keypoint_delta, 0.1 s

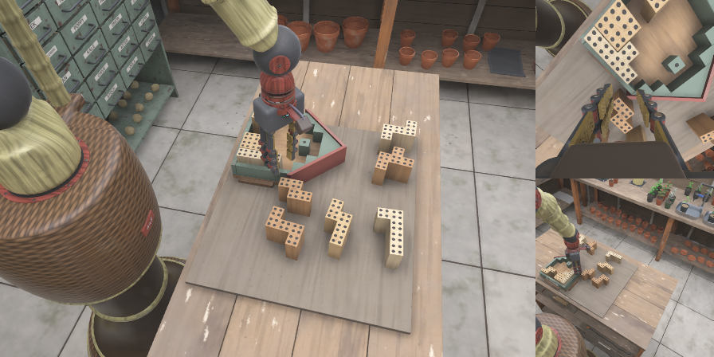R -10 668 584, -1 100 1, 81 0 58, 42. Base. Camera 1646, -5 78 62, 100 6 0

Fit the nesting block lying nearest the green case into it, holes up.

R529504458518500482484500514 B500500500
